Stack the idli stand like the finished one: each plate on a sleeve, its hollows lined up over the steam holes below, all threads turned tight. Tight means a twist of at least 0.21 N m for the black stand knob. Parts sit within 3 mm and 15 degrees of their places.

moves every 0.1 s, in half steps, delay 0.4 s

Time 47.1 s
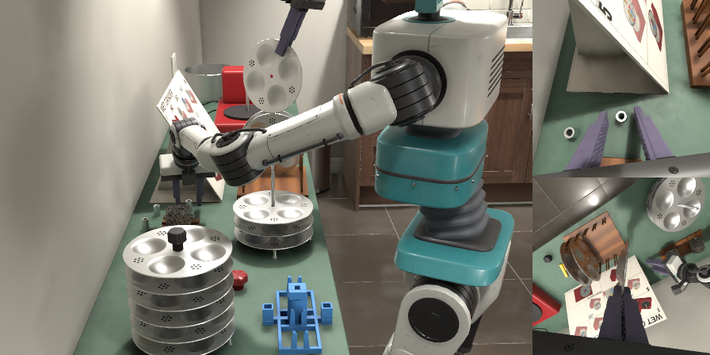C522 R512581642463592509441484421002e601522676 L452673623491587549598500518042e491604523

L500500500
L500498500
L500486500
L501468498
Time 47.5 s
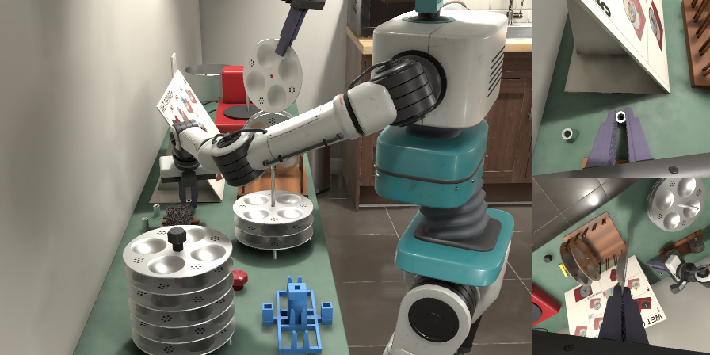C522 R512581642463592509441484421002e601522676 L452674623491587549598500518014e491605523

L506444494502508501500
L519424487502518501500
L537412472501528498500
L558410460499538496500
L572412450499542496500
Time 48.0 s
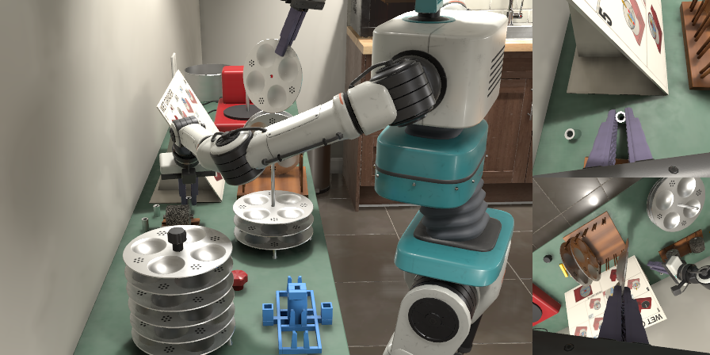C522 R512581642463592509441484421002e601522676 L452671623491587549598500519014e490604522

L580418444497540495500
L583422441497540495500
L582424439499540496500
L582426437499540496500
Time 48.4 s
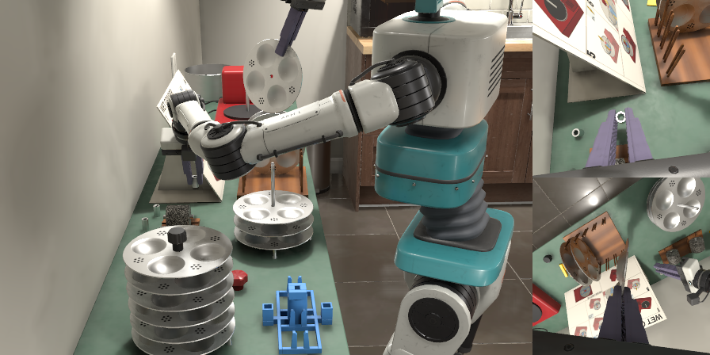C522 R512581642463592509441484421002e601522676 L459653618500586551600500499014e487597514

L585430436499540496500
L587432436499540497500
L587438434500540500500
L583450435500542500500
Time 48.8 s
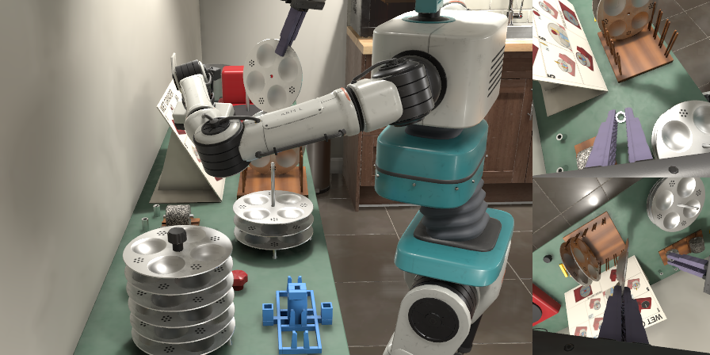C522 R512581642463592509441484421002e601522676 L476635605516586548595498470014e485591502

L573466440502542501500
L553496456502534501500
L532522475500524500500
L516532489500514500500
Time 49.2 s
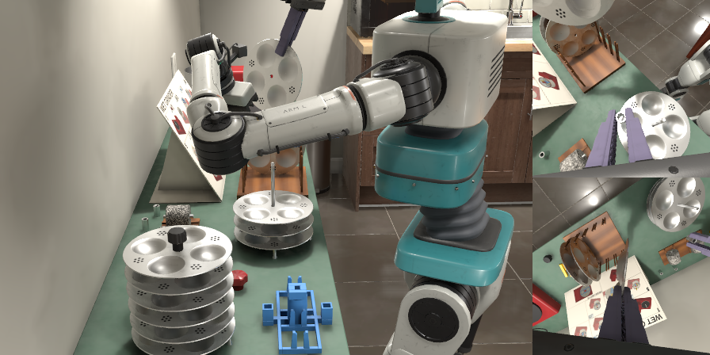C522 R512581642463592509441484421002e601522676 L495621591529586541583498444014e486587493

L505528497
L500516500
L500504500
hold
